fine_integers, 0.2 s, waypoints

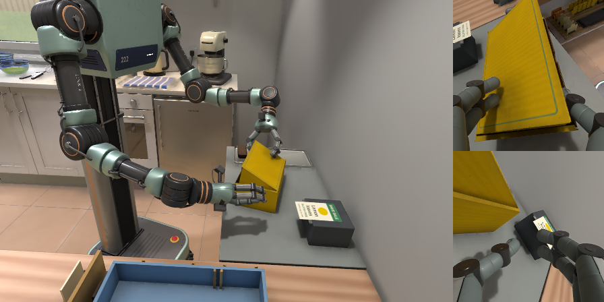R 645 -203 99, 79 56 -26, 51 -35 79, 21, tips 0 -19 145, 12 19 146, -12 19 147. L 593 45 115, 10 -72 -69, -97 9 -24, 70, tips 0 44 146, 12 -43 147, -12 -44 147. Base. Camera 759 -810 562, -30 84 -46, 93 35 4
64467,-20273,9897,16514,16583,17691,2065,0,-1918,14524,1152,1856,14634,-1152,1857,14667,59317,4502,11534,16271,-19722,9392,7022,0,4382,14594,1151,-4274,14686,-1152,-4426,14683,0,0,0

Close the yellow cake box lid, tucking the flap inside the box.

67122,-20116,9160,14935,17883,16411,2078,0,-1901,14532,1151,1778,14627,-1151,1892,14671,59323,4496,11451,16271,-19713,9390,6765,0,4264,14542,1152,-4281,14679,-1151,-4175,14633,0,1,2
